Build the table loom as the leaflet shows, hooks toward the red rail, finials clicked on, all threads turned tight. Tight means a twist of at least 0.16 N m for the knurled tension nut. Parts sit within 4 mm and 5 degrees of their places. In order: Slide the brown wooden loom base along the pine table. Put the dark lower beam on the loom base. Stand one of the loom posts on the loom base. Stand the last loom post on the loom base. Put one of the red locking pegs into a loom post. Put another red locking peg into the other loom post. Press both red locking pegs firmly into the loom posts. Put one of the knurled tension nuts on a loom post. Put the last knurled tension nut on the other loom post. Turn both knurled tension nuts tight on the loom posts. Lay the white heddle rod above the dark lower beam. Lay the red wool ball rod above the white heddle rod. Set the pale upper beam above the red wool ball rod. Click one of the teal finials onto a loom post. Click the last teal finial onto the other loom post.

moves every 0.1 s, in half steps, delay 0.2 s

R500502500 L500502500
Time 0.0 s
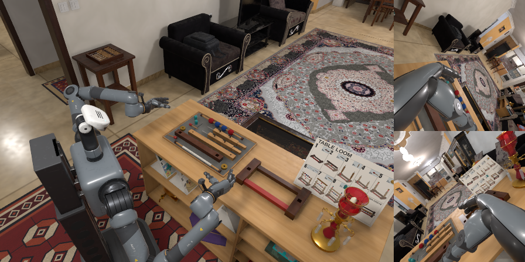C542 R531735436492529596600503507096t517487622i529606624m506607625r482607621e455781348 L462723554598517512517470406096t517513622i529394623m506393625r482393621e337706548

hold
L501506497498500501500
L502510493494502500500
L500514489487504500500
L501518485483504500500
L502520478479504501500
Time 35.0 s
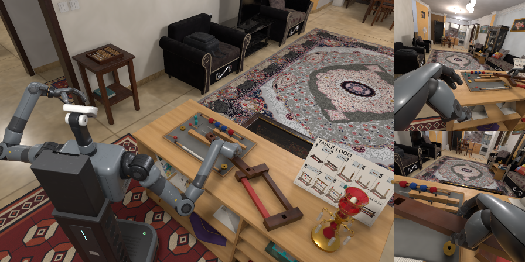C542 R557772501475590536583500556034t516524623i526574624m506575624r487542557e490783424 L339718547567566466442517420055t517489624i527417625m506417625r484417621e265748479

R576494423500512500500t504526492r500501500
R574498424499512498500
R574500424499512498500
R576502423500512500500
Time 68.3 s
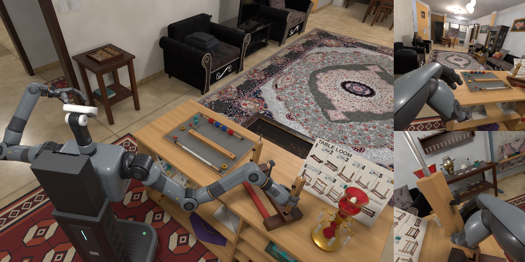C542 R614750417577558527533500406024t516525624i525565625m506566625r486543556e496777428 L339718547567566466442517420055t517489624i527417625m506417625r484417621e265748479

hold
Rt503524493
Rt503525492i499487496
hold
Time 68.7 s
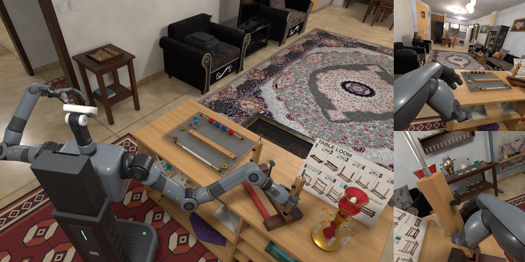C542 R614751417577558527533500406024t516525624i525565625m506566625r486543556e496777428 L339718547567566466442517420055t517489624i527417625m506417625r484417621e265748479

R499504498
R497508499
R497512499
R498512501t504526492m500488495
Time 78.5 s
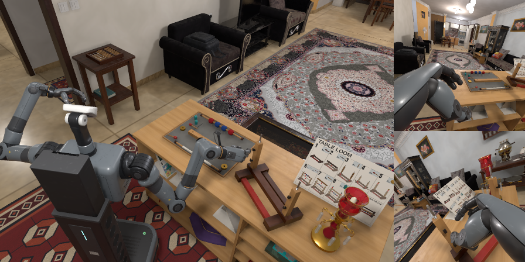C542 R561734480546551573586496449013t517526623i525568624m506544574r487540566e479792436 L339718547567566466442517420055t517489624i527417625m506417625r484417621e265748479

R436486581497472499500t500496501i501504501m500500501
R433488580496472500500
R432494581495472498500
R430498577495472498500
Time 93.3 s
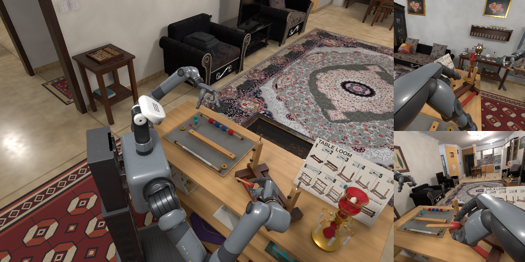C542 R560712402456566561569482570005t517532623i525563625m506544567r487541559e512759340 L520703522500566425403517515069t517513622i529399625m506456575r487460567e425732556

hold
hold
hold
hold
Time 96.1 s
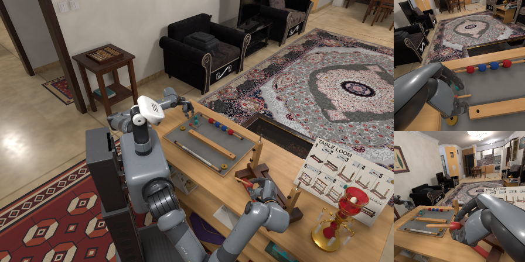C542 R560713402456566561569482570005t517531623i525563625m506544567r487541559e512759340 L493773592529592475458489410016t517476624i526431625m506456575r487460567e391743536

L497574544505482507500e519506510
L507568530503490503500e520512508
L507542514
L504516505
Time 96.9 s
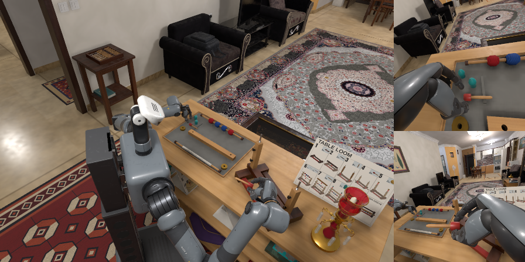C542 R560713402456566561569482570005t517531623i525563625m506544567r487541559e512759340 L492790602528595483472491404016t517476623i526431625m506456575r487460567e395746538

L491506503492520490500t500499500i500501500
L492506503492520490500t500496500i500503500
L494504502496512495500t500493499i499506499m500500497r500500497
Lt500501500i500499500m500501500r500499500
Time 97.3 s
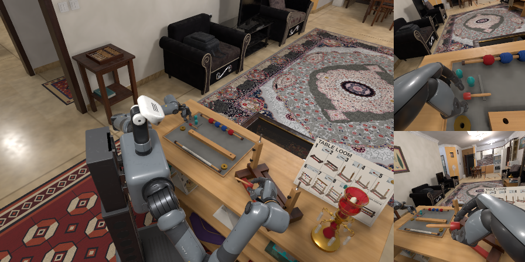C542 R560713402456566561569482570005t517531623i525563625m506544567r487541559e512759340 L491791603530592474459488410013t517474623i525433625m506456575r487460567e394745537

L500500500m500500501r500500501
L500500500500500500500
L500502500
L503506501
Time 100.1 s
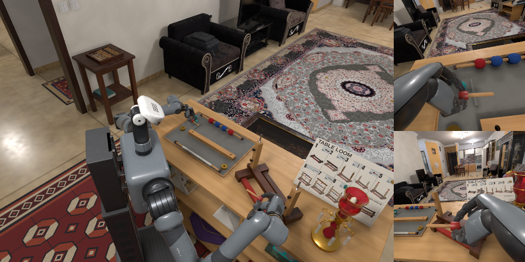C542 R575736397472571565584486552005t517531623i525562625m506544566r487542559e501766339 L501789598531591474454491412006t516469623i525438625m506456566r487459559e398746540

R557594481490530497500t502511497i499489497 L568484419504512492500t502496500i500505499r500499499
R557590481490530497500 L567488420504512492500t501495499
R557592481490530497500i499489496 L567492420504512492500t501494498i499506498m500500499
R560592482490530495500 L568496418504514492500t501495498i500505498e529512510
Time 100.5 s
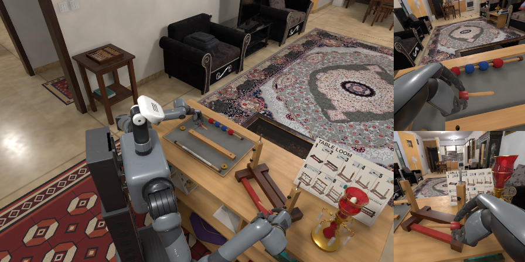C542 R588755393487576564593488533005t517532623i525562625m506545564r486542557e495770340 L515785580534590474445496417006t517469623i525438625m506456566r487458559e401749540

R560592482490530495500 L568498419504514492500t501496499
R558592483492528496500 L568502419504512492500t501494499
R558592483492528496500 L568506418504512492500t501495499i500504499
R560590484490530497500 L566508418504512492500
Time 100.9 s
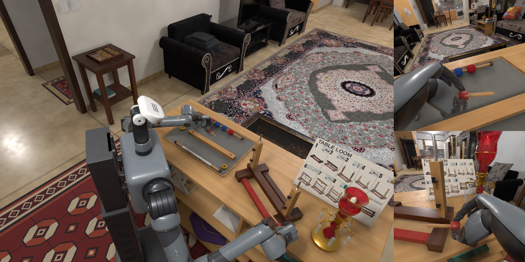C542 R602775388502580560598487514005t517532623i525562625m506545564r486542557e493774344 L531784562536589473437502422006t517470623i525439624m506456566r487458558e408754541

R559586487490528497500 L567512420504512492500m500500501
R559574499492522496500 L567516420502514493500r500500501
R558558513497514497500 L567518420502514493500t501495499i499506498
R555542522497508499500 L565522421504512492500t501493499i499507498m500500499r500500499
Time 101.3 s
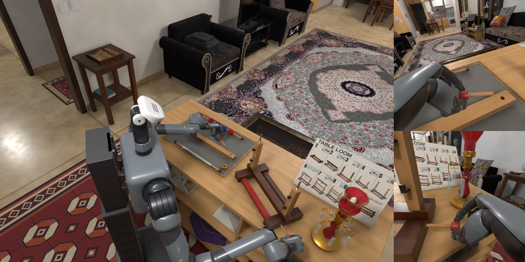C542 R615794386514584553599486496005t517532623i525562625m506545564r486542557e496777352 L545786544538588472430507429006t517469623i525438625m506456566r487458559e420762539

R549530524 L565528423504512492500t501492498i499508497
R530516517 L564532425504512492500t502493498i500506498m500499498e557528477
R511506507 L564534430504510492500t502495499i500505499e557524475
Rt501509497i499491497m500500499r500501499 L562534449502508493500t502493498i499506498
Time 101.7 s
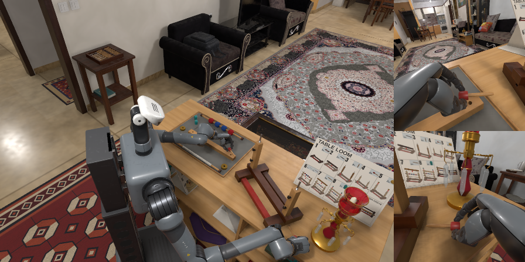C542 R625800390516584552599486493005t517532623i525562625m506545564r486542557e504776357 L560791527540587470424513436005t516469623i525439624m506456565r487458558e433769534

Rt501505499i499495499 L562534473500506496500t502492498i500508498r500499499
R500502500t501504499i499496499m500500501r500500501 L560532495t501491498i499509497m500500499
Rt502504499m500499502r500499502 L553526506t502490497i499510497
Rm500499503 L530516506t502489497
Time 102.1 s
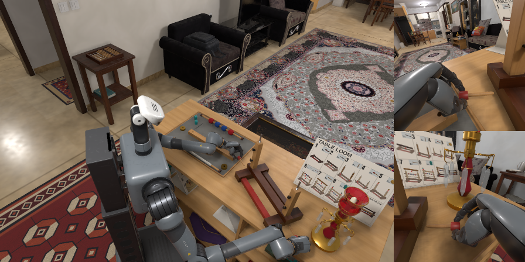C542 R625800390516584552599486493006t517531623i525563625m506545563r486543556e504776358 L574798519541586470422516440005t517469623i525439625m506455564r486457557e446773529

L508506504i499511496
Lt502491498i499509497
L499500503t502495499i500506498
Lt502496499i500504499m500500501r500501501
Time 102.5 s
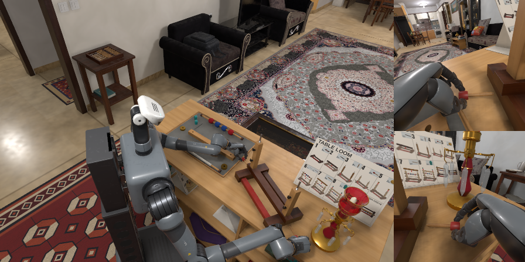C542 R625800390516584552599485493006t518531623i525563625m506544566r487542558e504776358 L578800520541586470422516440005t516469623i525439624m506455563r486457557e449773528

Lm500501502
L501502502r500501502
Lm500501502
hold
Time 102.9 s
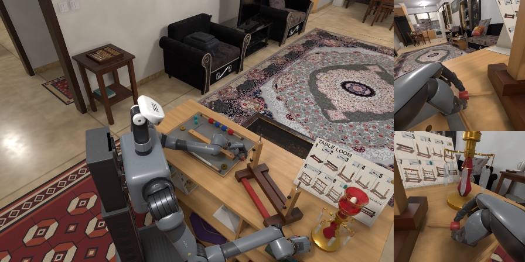C542 R625800390516584552599485493006t518531623i525563625m506544566r487542558e504776358 L578800520541586470422516440006t517469623i525438625m506456565r487458558e449773528

hold
R500502500502498499500 L502504499
R501502502504496499500 L502506495499502498500
R501502502504494500500 L504506492497504499500
R499502503504494500500 L504508492497504499500
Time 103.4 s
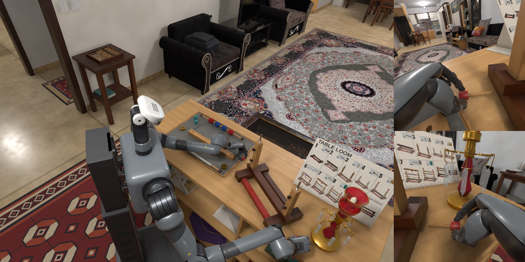C542 R625800390516584553599485494006t518531623i525563625m506544566r487542558e504775357 L578800520541586469422516440005t517469623i525438625m506456566r487458559e450773528

R499504503504494500500 L504506492
R499504503503494501500 L503506490497502499500
R501502504503494501500 L503506490
R501502504504494500500 L503504490500502500500
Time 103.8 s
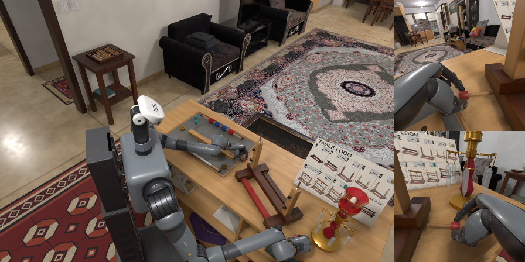C542 R625801391513582556599486498006t518531623i525563625m506544566r487542558e505774356 L579801518541585467420516442005t517469623i525438625m506456566r487458559e450773528

R499504503504494500500 L505502490
R499504503504494499500t500504499r500500501 L505502490
R500502504504494499500 L503502490
R500502504504494500500 L503502490
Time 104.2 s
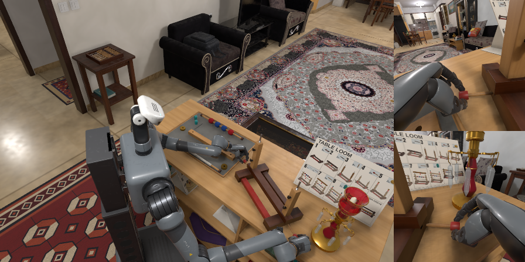C542 R624801392510580559599486502006t518531623i525563625m506544566r487542558e506774356 L580801516541585466420516442005t517469623i525438625m506456566r487458559e451774527

R500502504 L503502490
R498502507 L505502490
R495502510500498500500 L505500490
R495502510 L503500490
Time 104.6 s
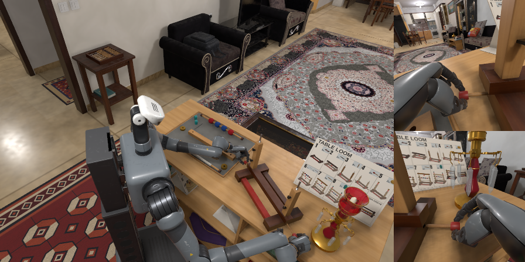C542 R624801393508579561599486505006t517531623i525563625m506544566r487542559e507773356 L580801514541585466420516442005t517469623i525438625m506456566r487458559e452774526

R497502510 L502502489
R497502510 L504502488
R495502510 L505502490
R496502512 L504502492
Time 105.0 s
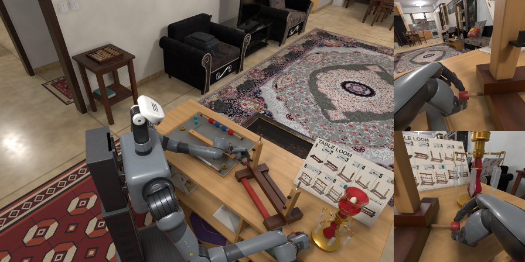C542 R624801395508579561599486506006t517531623i525563625m506544566r487542559e506774356 L581801511541585466420516442006t517469623i525438625m506456566r487458559e453775524

R498502511 L504502492
R497502510 L505502490
R497502510 L504502488
R495502510 L503502490
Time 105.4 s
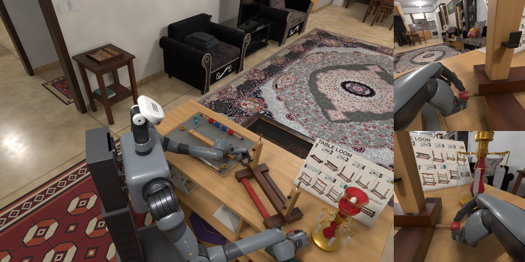C542 R623801398508579561599486506006t517531623i525563625m506544566r487542559e506774357 L582801509541585466420516442006t517469623i525438625m506456566r487458559e454775523

R495502510 L503504490
R497502510 L503504490
R497502510 L505502490
R497502510 L504502488t501494499i500506499e508498504
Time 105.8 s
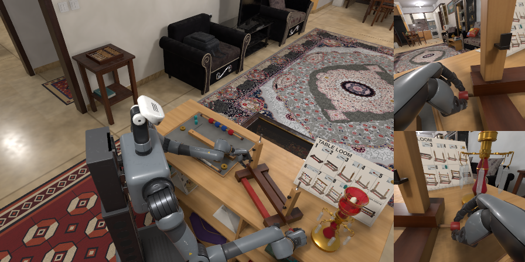C542 R622801400508579561599486506006t517531623i525563625m506544566r487542559e505775358 L583801507541585466420516442005t517469623i525438625m506456566r487458559e455776522

R497504510 L505502490i499505499
R497504510 Lt501495499
R497502510 L501504497t502494499
R497502510 Lt502493498i499506498
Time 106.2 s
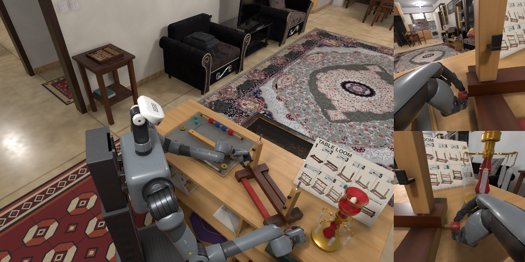C542 R621801402508579561599486506006t517531623i525563625m506544566r487542559e504776359 L583801505541585466420516442005t516469623i525439625m506456566r487458559e455776522

R497502510 Lt502492498i499507498m500499499r500500499
R495502510 Lt502491498i499508497m500499498r500499498
R496504508 Lt502490498i499509497
R500504504 Lt503488497i499510496m500500498
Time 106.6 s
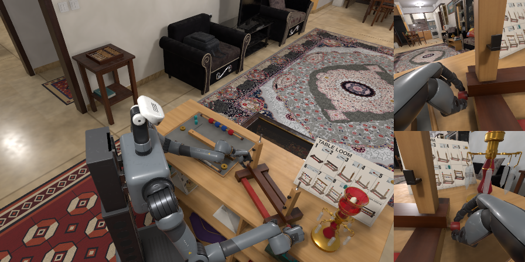C542 R620800404508579561599486506006t517531623i525563625m506544566r487542559e504777359 L583801505541585466420516442005t516469623i525439625m506456566r487458558e455776522

hold
hold
hold
Rt501502499i500497499 Lt502494499i500505499
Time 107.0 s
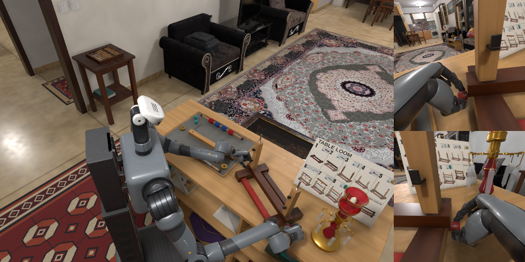C542 R620801405508579561599486506006t517531623i525563625m506544566r487542559e504777360 L583801505541585466420516442005t516469623i525439624m506455564r486457557e455776522

R501502502t499500500i500499500 L501502497t500501500i500501500
Rt500499500i500501500 Li500499500
Rt500499500i500502500 Lt500502500i500499500
Rt500498500i500503500 L502504499t500502500i500498500
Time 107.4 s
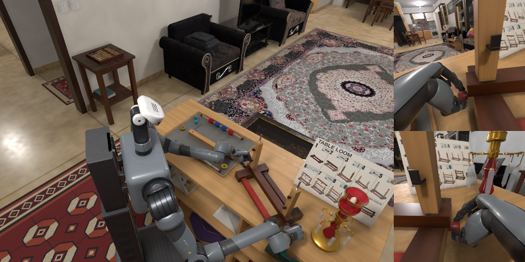C542 R620801406508579561599486506007t516530623i525563625m506544566r487542559e504777360 L583801505541585466420516442006t516470623i525438625m506455563r486457557e456776522

Rt500497500i500503500 Lt500503500i500497500
Rm500500501r500500501 Li500497500
Rm500500505r500499504 Lm500501504r500501503
R499502498t500499500i500501500m500500506r500499505 L499502503t501501500i500498500m500501507r500502506
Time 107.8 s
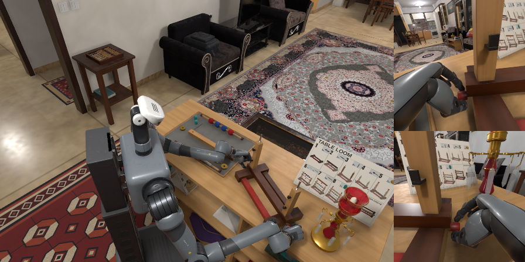C542 R620801405508579561599486506011t516528623i525566625m506544566r487542559e504777360 L584801505541585466420516442010t516472623i525436625m506455563r486457557e456776522

R503502490m500500506r500499505 L497502510t501501500m500502507r500503507
R506502483t501503500i500497500m500500505r500499504 L494502517t501497500i500503500m500500508r500501507
R506502483t501505500i500495500m500500503 L492502518t501495500i500504500
R505502485i499494500 L494502517i499505500
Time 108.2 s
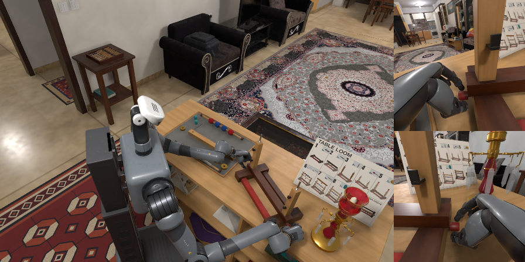C542 R620801404508579561599486506012t516527623i525567625m506544573r487541565e504776359 L583801506541585466420516443012t516474623i525433625m506457570r487460563e455775523

R504502488t500504500i499494500 L496502512t500496500i499505500r500500501
R504502492t500503500i500494500 L498502505t500496500i500505500
Rt500503500i500495500 Lt500496500i500505500
Rt500503500 Lt500496500
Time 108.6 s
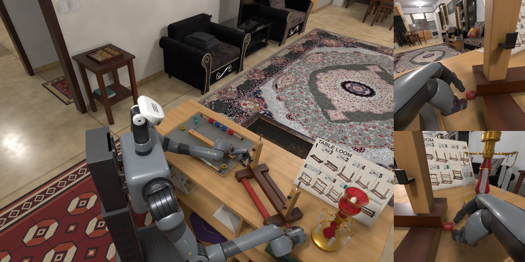C542 R622801401508579561599486506004t517532623i525560625m506544575r487540566e505775358 L582801509541585466420516442004t517468623i525439625m506456575r487459567e454775524

Rt499500500i500498499 Lt500498499i500503499
Rt500504499i499494498m500500499r500500499 Lt500494498i499507497m500500498r500500498
Rt500501500i500500499m500499500r500500501 Lt499500500i500501500m500499500r500501500
Rt500502500i500499500m500500499r500500501 Lt500497499i500503499m500500499r500500499
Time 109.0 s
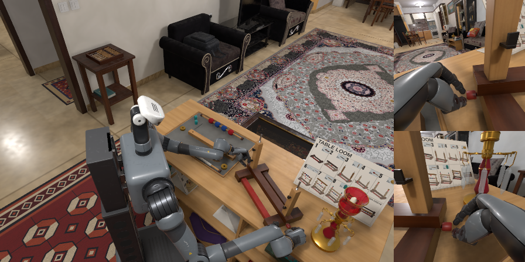C542 R622801401508579561599486506000t517534623i524556625m506544575r487540566e505775358 L582801509541585466420516442000t517464623i524444624m506456575r487460567e454775524

Rt501505499i500496499m500500498r500500499 Lt501494498i500505498m500500497r500500497
Rt501509497i499491497m500500497r500500497 Lt501491497i499509496r500500497
Rt500500501i500503501m500500501r500499500 Lm500500497r500500497
Rr500500501 Lt500501501i500499501m500500497r500500497
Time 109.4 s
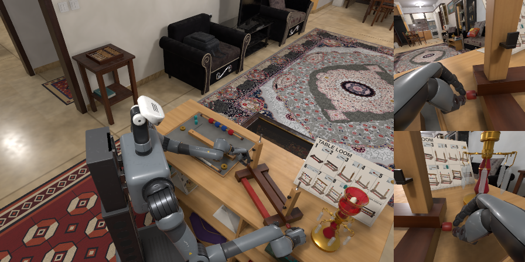C542 R622801401508579561599486506000t517539622i524551623m506544573r487540565e505775358 L582801509541585466420516442000t517460622i524449623m506456572r487460564e454775524

Lt500502501i500498501m500500497
Rt500499500 Lt501502501m500500497r500499498
R499502503 L501502497t500503501i500496501m500500506r500500506
R496502508 L502502495m500500506r500500506
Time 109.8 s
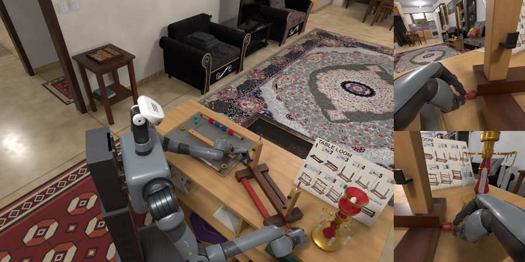C542 R622801401508579561599486506000t517537624i524556625m506544575r487540566e505775358 L582801509541585466420516442000t517461622i524447624m506456568r487460561e454775524

R495502510 L504502492m500500506
R495502510 L504502492
R497502510 L504504492
R497502510 L502504493
